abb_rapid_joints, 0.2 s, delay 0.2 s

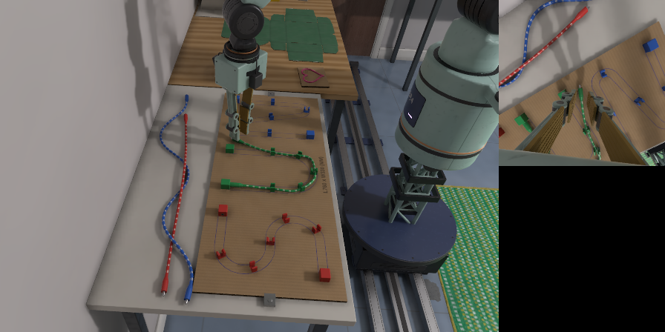R joints -18 46 112 0 23 56, 716 218 51, 0 0 -100, -62 -79 0, 28. Torso joints 162. Camera 677 1102 757, 0 -72 -70, -100 -4 4
MoveAbsJ [-17.6,45.6,111.6,0.2,22.8,55.5], vmax, fine, tool0;
g_MoveTo 28.3;
Set_torso [161.7];

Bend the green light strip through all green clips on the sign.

MoveAbsJ [-17.9,45.9,111.4,0.2,22.6,44.1], vmax, fine, tool0;
